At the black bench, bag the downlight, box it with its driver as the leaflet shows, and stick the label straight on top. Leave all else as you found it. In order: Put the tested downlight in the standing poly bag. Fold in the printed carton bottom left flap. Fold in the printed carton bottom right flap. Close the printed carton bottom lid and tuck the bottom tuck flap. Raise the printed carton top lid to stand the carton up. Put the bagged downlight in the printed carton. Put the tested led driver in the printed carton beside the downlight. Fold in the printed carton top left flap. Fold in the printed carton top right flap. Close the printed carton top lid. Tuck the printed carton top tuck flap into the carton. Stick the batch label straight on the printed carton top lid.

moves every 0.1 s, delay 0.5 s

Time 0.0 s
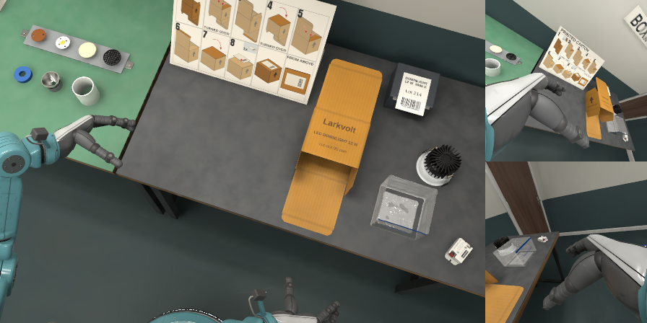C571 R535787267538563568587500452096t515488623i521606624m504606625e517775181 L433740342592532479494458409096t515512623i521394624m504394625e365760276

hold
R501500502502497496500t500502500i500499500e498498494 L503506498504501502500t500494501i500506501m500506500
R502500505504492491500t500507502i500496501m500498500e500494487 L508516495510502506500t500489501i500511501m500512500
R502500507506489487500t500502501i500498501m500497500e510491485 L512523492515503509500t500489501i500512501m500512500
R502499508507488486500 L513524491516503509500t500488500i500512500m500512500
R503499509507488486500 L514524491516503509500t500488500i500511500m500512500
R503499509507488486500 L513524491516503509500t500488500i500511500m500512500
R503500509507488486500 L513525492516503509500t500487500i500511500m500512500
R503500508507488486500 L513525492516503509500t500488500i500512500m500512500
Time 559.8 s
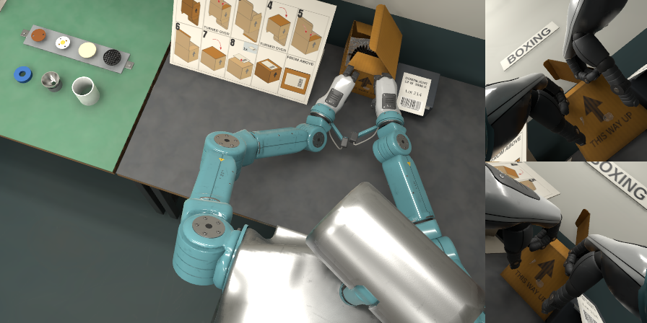C571 R586792404505573568506432573034t515483621i519531588m505533586e601770283 L570792410544548575476587458025t511507624i519469593m506466597e485755339

hold
hold
hold
hold
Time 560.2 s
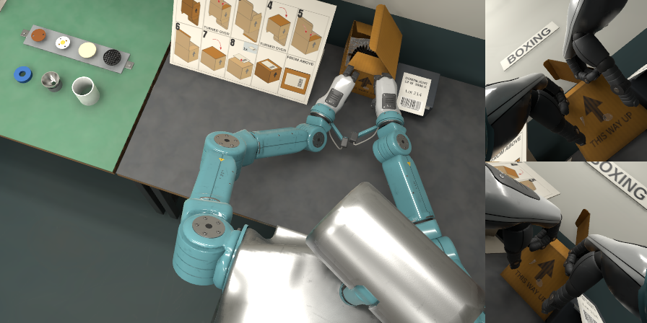C571 R586792404505573568506432573034t515483621i519531588m505533586e601770283 L570792410544548575476587458025t511507624i519469593m506466597e485755339

hold
hold
hold
hold
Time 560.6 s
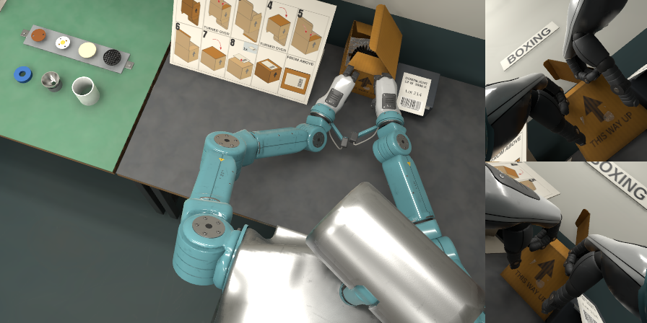C571 R586792404505573568506432573034t515483621i519531588m505533586e601770283 L570792410544548575476587458025t511507624i519469593m506466597e485755339

hold
hold
hold
hold
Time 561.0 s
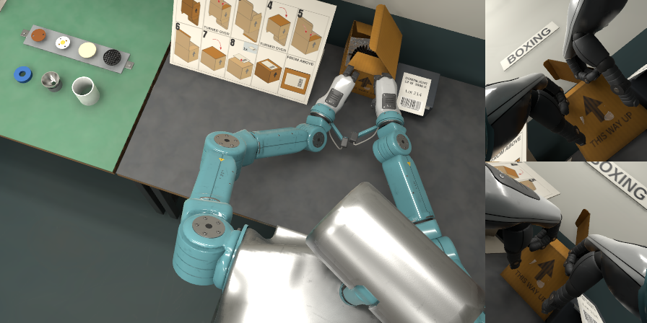C571 R586792404505573568506432573034t515483621i519531588m505533586e601770283 L570792410544548575476587458025t511507624i519469593m506466597e485755339

hold
hold
hold
hold
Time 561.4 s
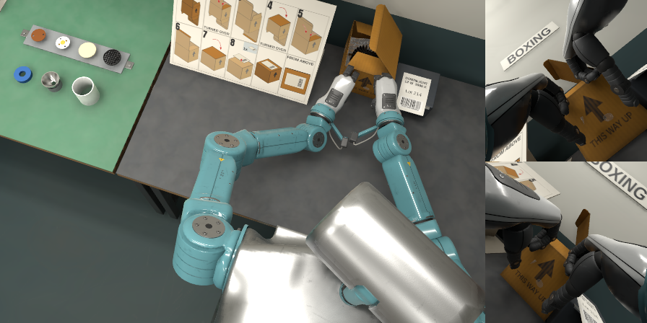C571 R586792404505573568506432573034t515483621i519531588m505533586e601770283 L570792410544548575476587458025t511507624i519469593m506466597e485755339

hold
hold
hold
hold
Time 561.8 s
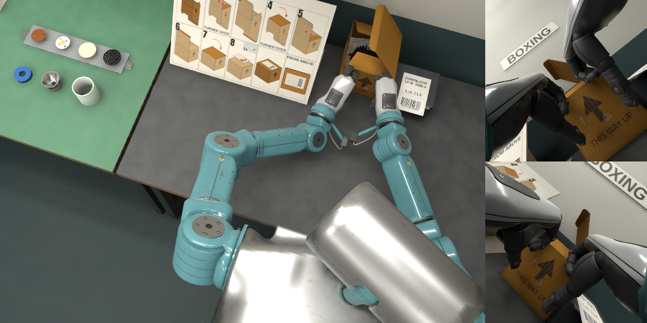C571 R586792404505573568506432573034t515483621i519531588m505533586e601770283 L570792410544548575476587458025t511507624i519469593m506466597e485755339

hold
hold
hold
hold
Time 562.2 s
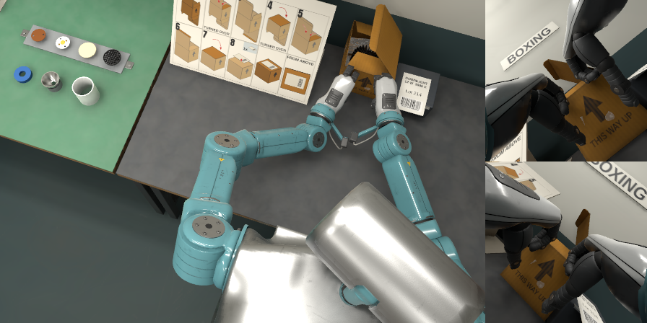C571 R586792404505573568506432573034t515483621i519531588m505533586e601770283 L570792410544548575476587458025t511507624i519469593m506466597e485755339

hold
hold
hold
hold
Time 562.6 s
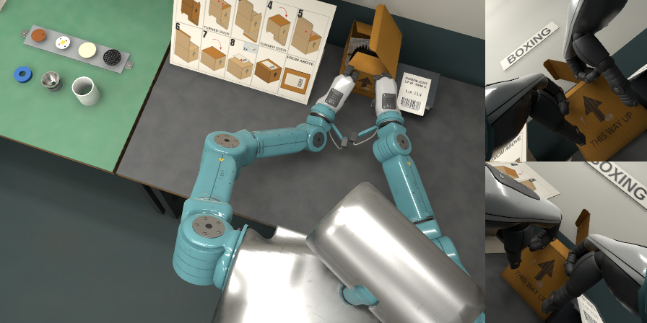C571 R586792404505573568506432573034t515483621i519531588m505533586e601770283 L570792410544548575476587458025t511507624i519469593m506466597e485755339

hold
R503494494500501500500 L496500496
R506488488500502500500 L493500492
R509483489 L491500490
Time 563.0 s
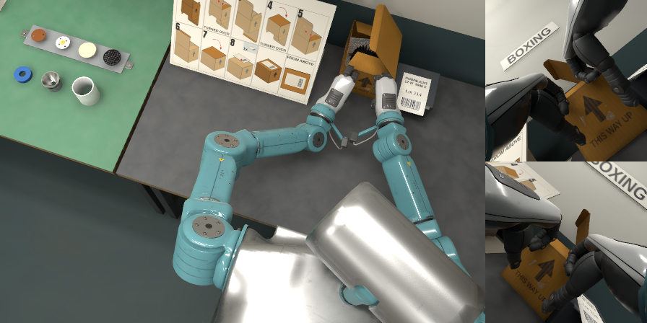C571 R586792404505573568506432573034t515483621i519531588m505533586e601770283 L570792410544548575476587458025t511507624i519469593m506466597e485755339

R512480494 L492500490
R514481500
R512486504 L499501498
R508493510
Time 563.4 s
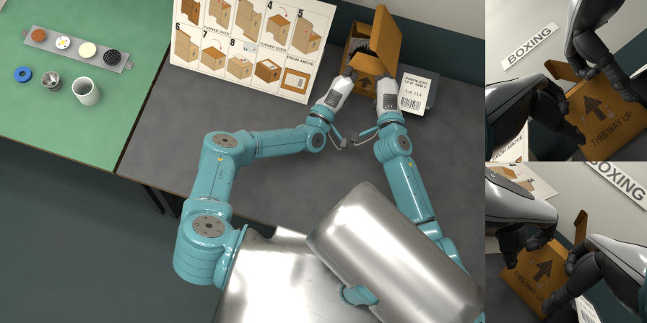C571 R587790401506573568507432573034t515483621i519531588m505533586e604771281 L569792409544549575475587458025t511507624i519469593m506466597e483755338

R503499515
R495505513
R487507509
R485510505
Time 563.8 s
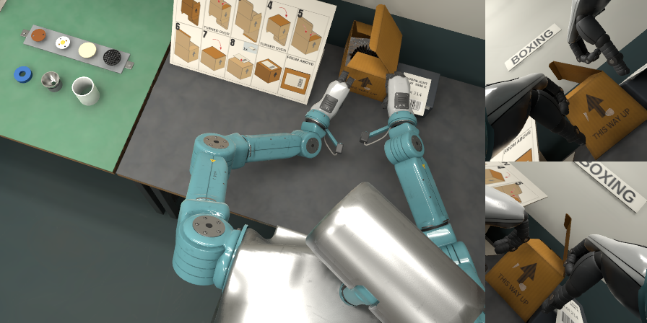C571 R592782401506573568507432573034t515483621i519531588m505533586e611769281 L567792406544548575476587458025t511507624i519469593m506466597e480756338

R486512504
R489513502e489501502
R491512500i500501500e494500501
R494512498e497501500
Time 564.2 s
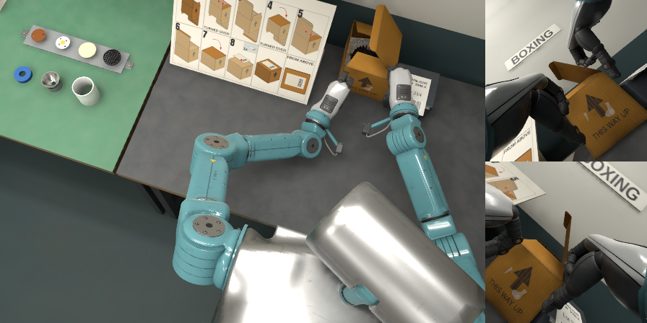C571 R591783406506573568507432573034t515483621i519531588m505533586e607767285 L567792406544549575476587458025t511507624i519469593m506466597e480756338

R496512497m501500501e498501499
R498511497e499501498
R500509498i500499500e501501499
R500506499m500500501
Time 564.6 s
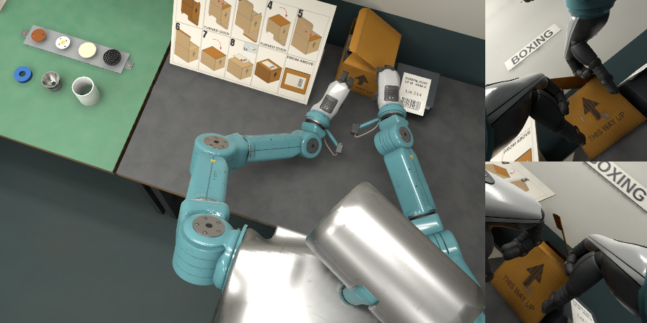C571 R586788407507573568507432573034t515483621i519531588m505533586e602768286 L567792406544549575476587458025t511507624i519469593m506466597e480756338

hold
Rm499500501
Rm498500500
Rm498500499
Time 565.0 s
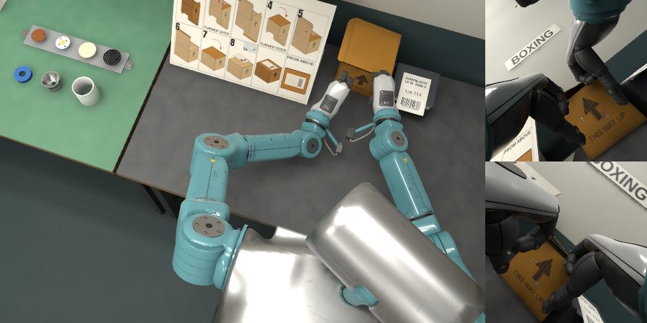C571 R585792405506573568507432573034t515483621i519531588m506533587e601768286 L567792406544548575476587458025t511507624i519469593m506466597e480756338

hold
Rm500500498
Rm501500499
Rm503501500
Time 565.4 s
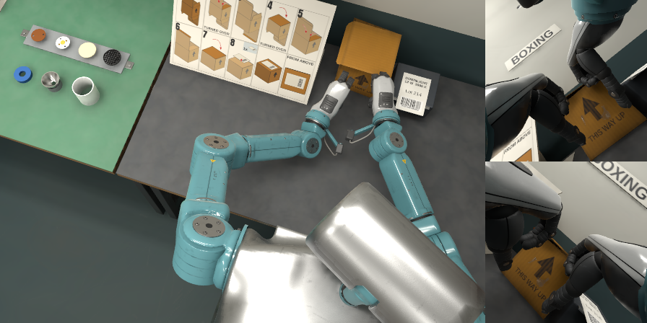C571 R585793405507573568507432573034t515483621i519530588m505533587e601768285 L567792406544548575476587458025t511507624i519469593m506466597e480756338

Rm503501501
Rm502501503
Rm501501504
Rm499500504
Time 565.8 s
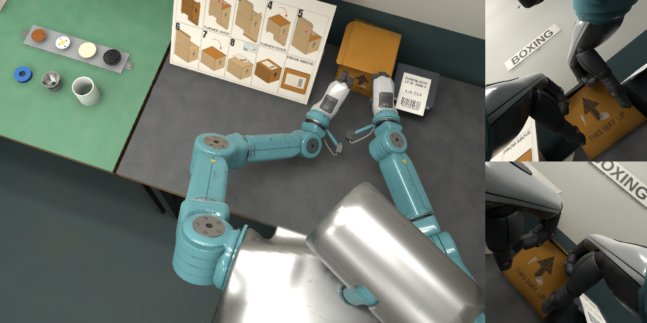C571 R585793405506573568507432573034t515483621i519530588m505533585e601768285 L567792406544548575476587458025t511507624i519469593m506466597e480756338

Rm498500504
Rm497500502
Rm497501500
Rm498501497
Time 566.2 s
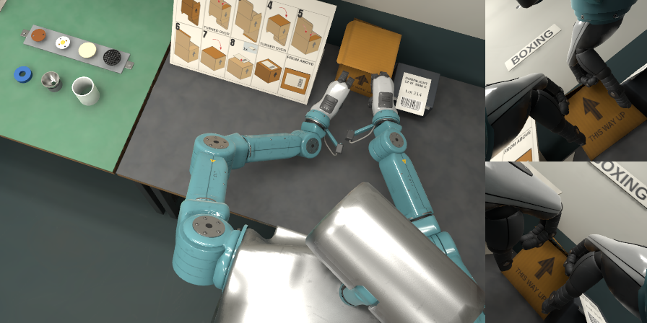C571 R585793405507573568507432573034t515483621i519530588m507533587e601768285 L567792406544548575476587458025t511507624i519469593m506466597e480756338

Rm499502496
Rm501502496
Rm503501497
Rm503500500
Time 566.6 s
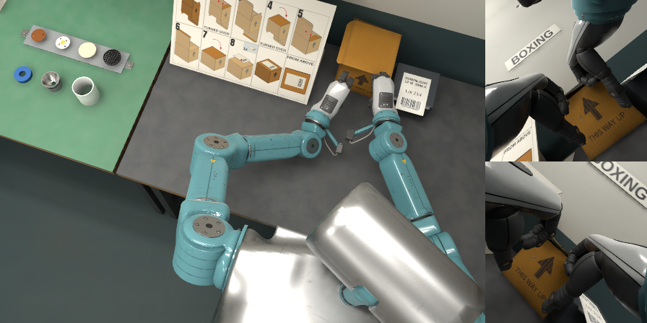C571 R585793405507573568507432573033t515483621i519530588m505533589e601768285 L567792406544548575476587458025t511507624i519469593m506466597e480756338

Rm503499504
hold
Rm501499504
Rm499499504
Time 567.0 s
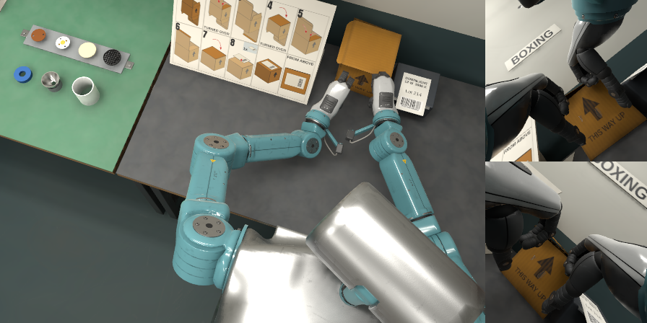C571 R585793405506573568507432573034t515483621i519530588m505534584e601768285 L567792406544548575476587458025t511507624i519469593m506466597e480756338

Rm497499504
Rm497500502
Rm497501500
Rm498503497
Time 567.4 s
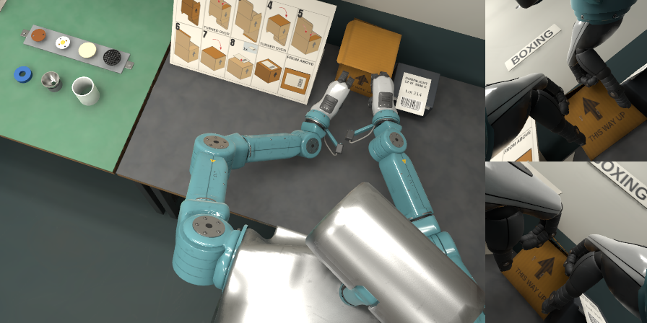C571 R585793405507573568507432573034t515483621i519530588m508533587e601768285 L567792406544548575476587458025t511507624i519469593m506466597e480756338

Rm500503498
Rm502503498 L500500501
Rm503502499 L501499504
Rm502501500 L503499508
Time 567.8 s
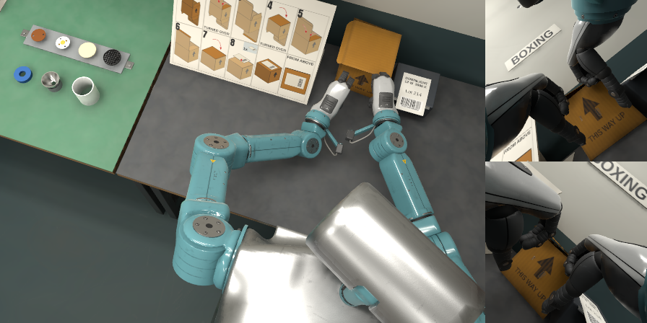C571 R585793405507573568507432573033t515483621i519530588m504532589e601768285 L567792406544548575476587458025t511507624i519469593m506466597e480756338

R501501502m502500502 L503499510
Rm502498504 L503498510
Rm501498503 L503498510
Rm499498503e504498502 L503498509
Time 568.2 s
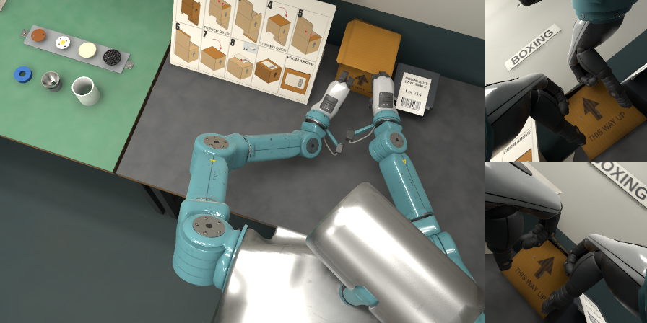C571 R585793405506573568507432573034t515483621i519530588m505535585e601768285 L567792407544548575476587458025t511507624i519469593m506466597e480756338

Rm497499503 L502499505
Rm497500502
Rm497502500
Rm498503498
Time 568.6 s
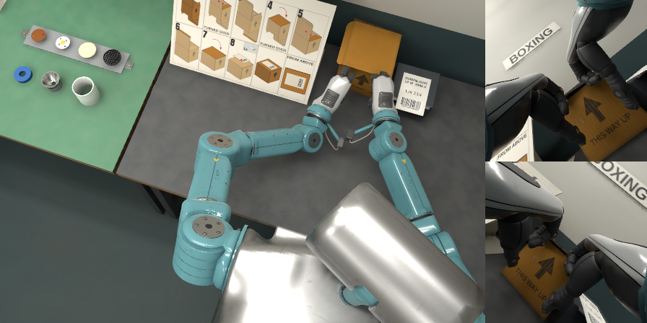C571 R585793405507573568507432573033t515483621i519530588m508533587e601768286 L568791411544548575475587458025t511507624i519469593m506466597e483755339

Rm500504499
Rm502505499
hold
R501502502m502502503 L501501502
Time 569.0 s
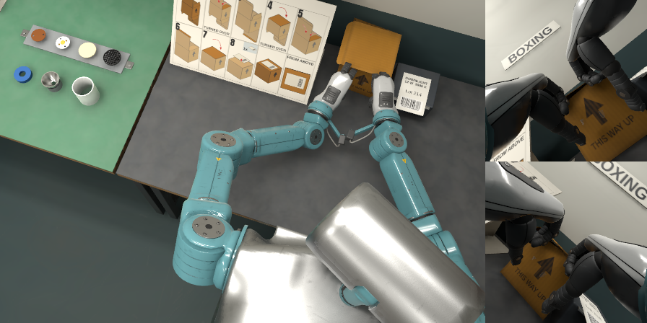C571 R585793405507573568507432573033t515483621i519530588m504532588e602768286 L569791412544548575476588458024t511507624i519469593m506467596e484755339

Rm502500505 L501501503m500500501
R502503503m502498503 L501501504
R502504504m502496501 L501502505
Rm500495500
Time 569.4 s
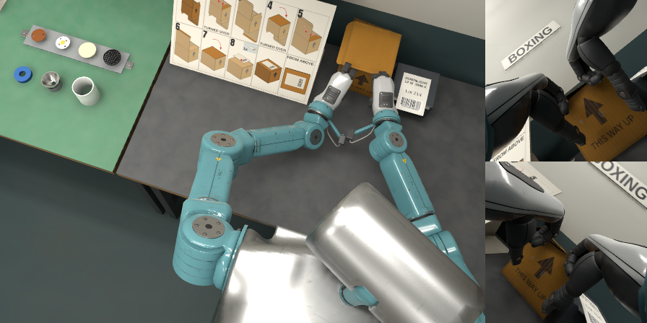C571 R585793405507573568507432573035t515483621i519530588m505536584e602768286 L569791412544548575476588458025t511507624i519469593m506467597e484755339

Rm497496501
hold
Rm497501501
Rm498505500
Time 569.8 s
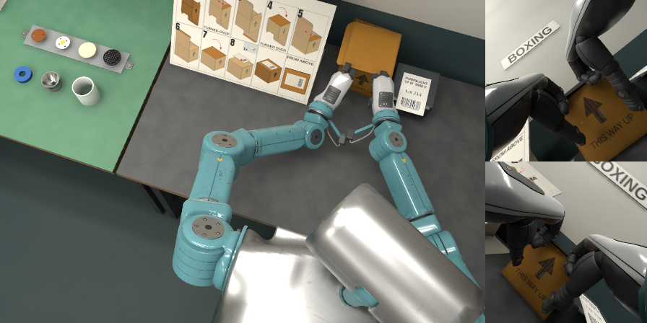C571 R585793406507573569507431572034t515483621i519530588m508533587e602768286 L569791412544548576476588458024t511507624i519469593m506468595e485755339

Rm500507502
Rm501507502
Rm502507503
Rm502506505
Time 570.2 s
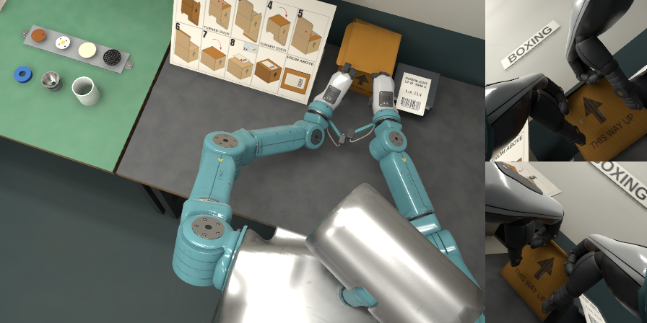C571 R585793406507573568507431572032t515483621i519530588m505529587e602767287 L569792412544548576476588459023t511507624i519469593m507469595e485755339

Rm502504507 Lm500498502
Rm502501506
Rm501499504 Lm500499502
Rm499496502
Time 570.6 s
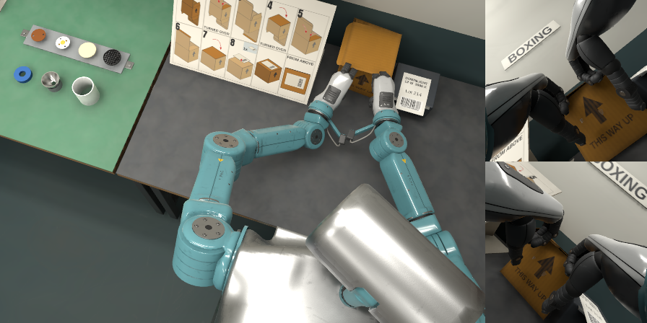C571 R585793405507573568507431572034t515483621i519530588m505535584e602768286 L569792412544548576476588459023t511507624i519469593m507469595e485755339

Rm498495500
Rm497495499
Rm497498498 Lm500498502
Rm497501498
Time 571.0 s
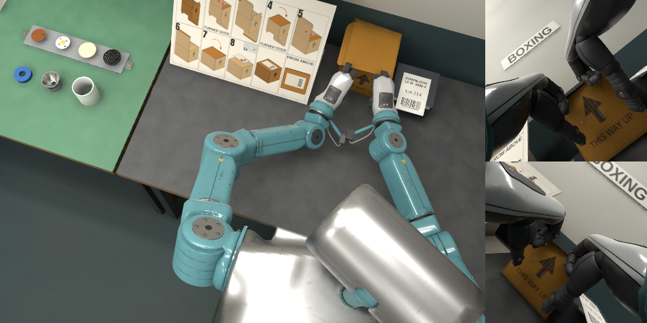C571 R585793405507572569507431572035t515483621i519530588m508535588e602768286 L569791412545548576476588459024t511507624i519469593m507469595e485755339

Rm499505500
Rm501507502
Rm503507502 Lm500498502
Rm502506504
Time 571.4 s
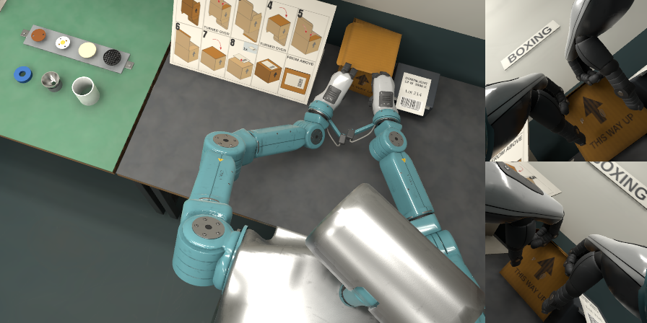C571 R585793406507573569507431572032t515483621i519530588m505529586e602768286 L569792412544548576476588458023t511507624i519469593m507470595e485755339

Rm502505507 Lm500499502
Rm501503508
Rm501502507
Rm499500505 Lm500499501
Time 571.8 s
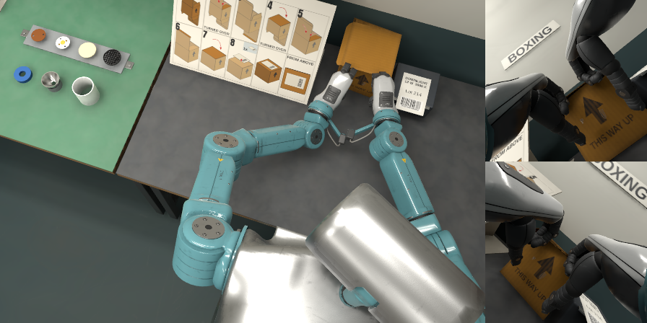C571 R585793406507573568507431572034t515483621i519530588m505534584e602768286 L569792412544548576476588459023t511507624i519469593m507469595e485755339

Rm498498503
Rm498497502
Rm497497500
Rm497498499
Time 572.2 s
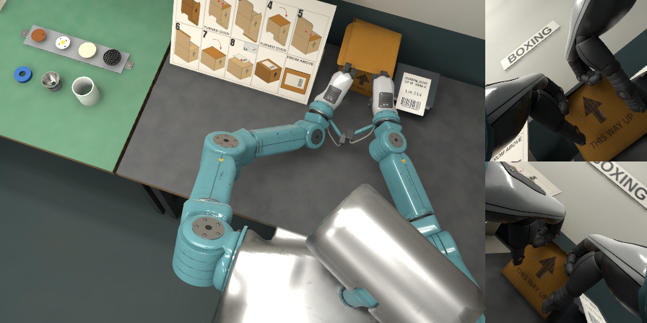C571 R585793405507572569507431572035t515483621i519530588m507535587e602768286 L569791412544548576476588459023t511507624i519469593m507469595e485755339

Rm498501498 Lm500499502
Rm501504498 Lm500499502
Rm503506501
Rm503507502
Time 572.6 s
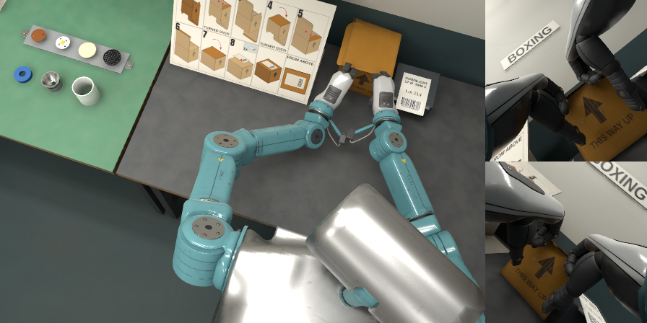C571 R585793406507572569507431572033t515483621i519530588m505531588e602768286 L569791412544548576476588459023t511507624i519469593m507470595e485755339

Rm502506505
Rm501505508 Lm500499501
Rm500503508 L500501503
Rm499501506
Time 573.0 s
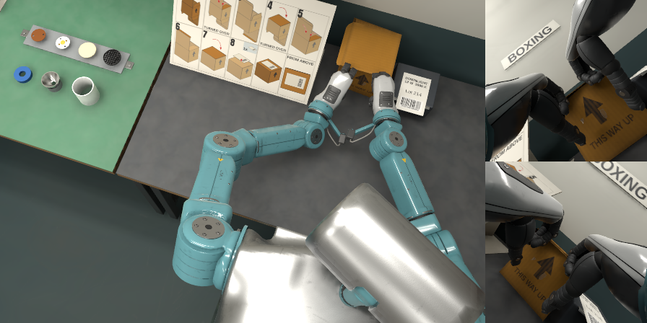C571 R585793406507573568507431572033t515483621i519530588m505532584e602768286 L569792412544548576476588458023t511507624i519469593m507470595e485755339

Rm498499504
Rm498498503
Rm497497501
Rm498497500
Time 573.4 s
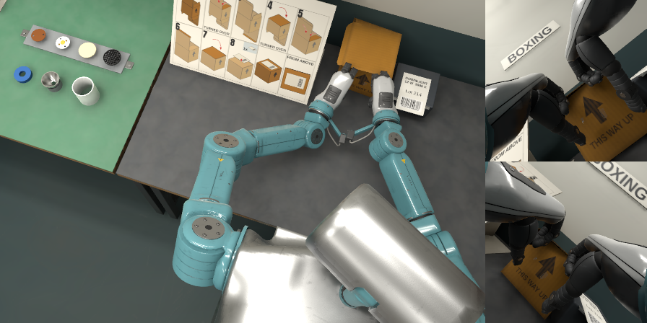C571 R585793405507572569507431572035t515483621i519530588m507535587e602768286 L569791412544548576476588459023t511507624i519469593m507470595e485755339

Rm499499498
Rm501502497
Rm503505499 Lm500499502
Rm503507501
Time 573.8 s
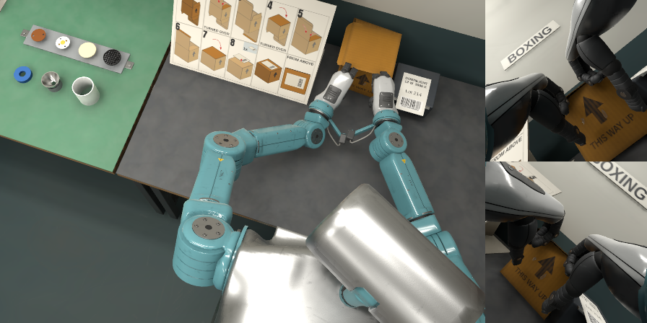C571 R585793406507572569507431572033t515483621i519530588m505532588e602768286 L569791412544548576476588458023t511507624i519469593m508470595e485755339

Rm502507503
Rm501506506 Lm500499501
Rm499504509
Rm498501507
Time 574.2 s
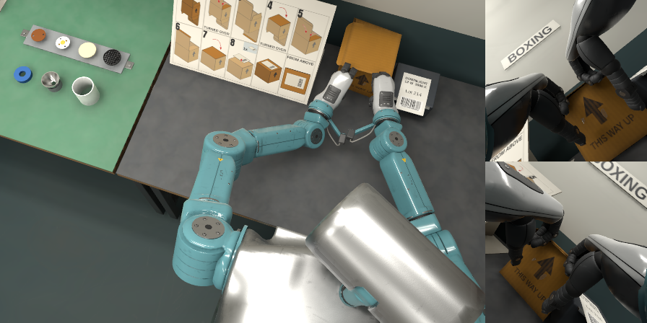C571 R585793406507573568507431572033t515483621i519530588m505532584e602768286 L569791413544548576476588458023t511507624i519469593m508471594e485755339

Rm498499504
Rm498497502
Rm497496501
Rm498496500
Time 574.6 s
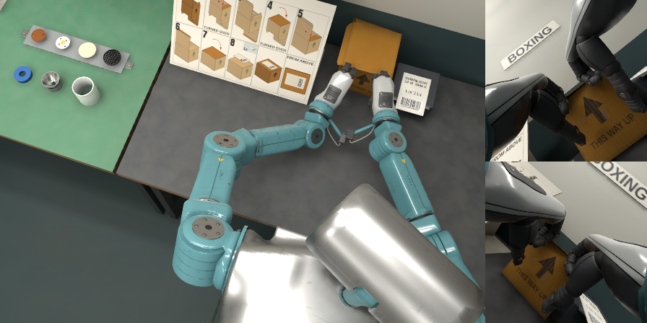C571 R585793405507572569507431572035t515483621i519530588m507536586e602768286 L569791412544548576476588459023t511507624i519469593m508470595e485755339

Rm499498499
Rm502501498
Rm503505499
Rm503507502
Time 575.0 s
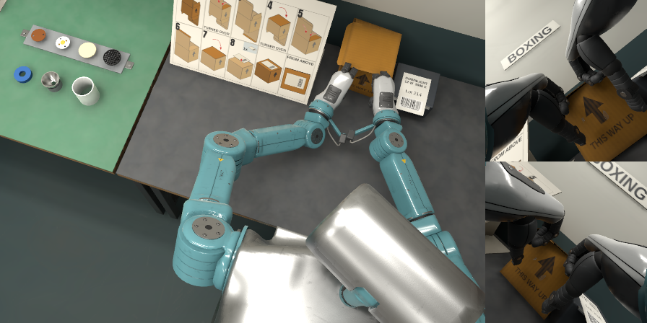C571 R585793406507572569507431572033t515483621i519530588m505532588e602768286 L569791413544548576476588458022t511507624i519469593m508471595e485755339

Rm502507502 Lm500499501
Rm501506504
Rm500505506
Rm498502507
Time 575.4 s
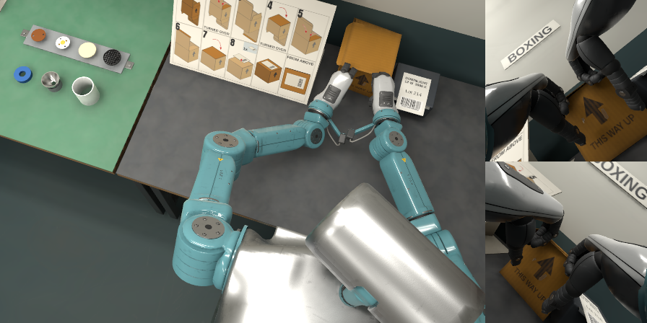C571 R585793406507573568507431572032t515483621i519530588m505531585e602768286 L569791413544548576476588458022t511507624i519469593m508471594e485755339

Rm498500506
Rm498498504 Lm500500501
Rm497497502
Rm497496501
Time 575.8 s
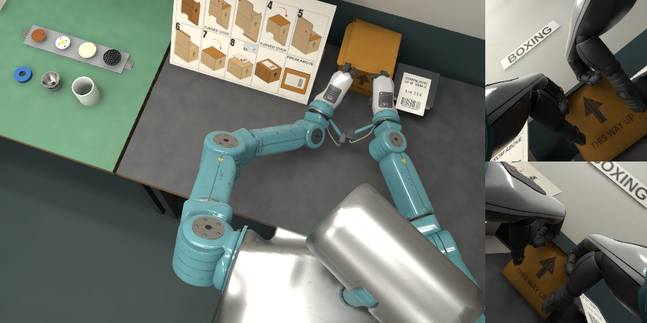C571 R585793405507573569507431572035t515483621i519530588m507536585e602768286 L569791412544548576476588459023t511507624i519469593m508470595e485755339

Rm498497500
Rm501500499
Rm503503498
Rm503506501 L501501502
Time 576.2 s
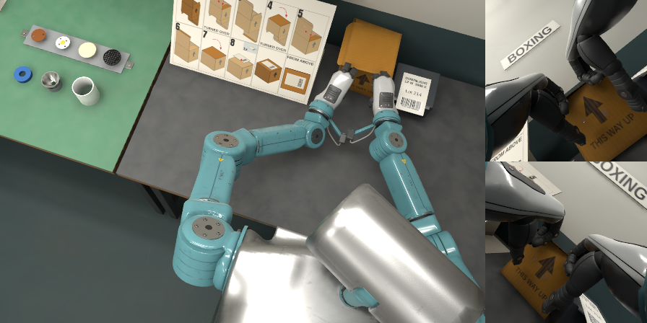C571 R585793406507572569507431572033t515483621i519530588m505533588e602768286 L569791413544548576476588458022t511507624i519469593m508471595e485755339

R501504502m502507502 L501501503
R502504503m502507503e504496504 L501502505m500499501
R502504504m501506505e506495506 L502503506
R503504505m500504507e505496505
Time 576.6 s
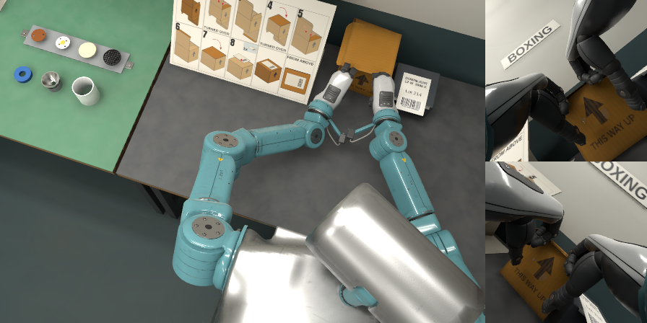C571 R585793406507573568507431572032t515483621i519530588m504530586e602768286 L569791413544548576476588458022t511507624i519469593m508471594e485755339

R503504505m498502507e502497504
Rm497500505e501497504 Lm500499502
Rm498499504
Rm497498503 Lm500499502
